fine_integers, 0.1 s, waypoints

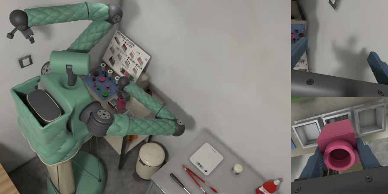R 472 -7 156, 0 0 -100, 0 -100 0, 56. L 8 362 749, 23 51 -83, -12 86 50, 110. Base. Camera -418 -879 1713, 52 38 -76, 72 -68 15
47166,-711,15630,31389,-50,6,5556,775,36212,74928,-786,27780,7691,11000,0,0,0

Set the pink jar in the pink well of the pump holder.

47203,-747,14252,31399,-289,-18,5063,806,36166,74936,-790,27784,7670,11000,-16,-42,-5
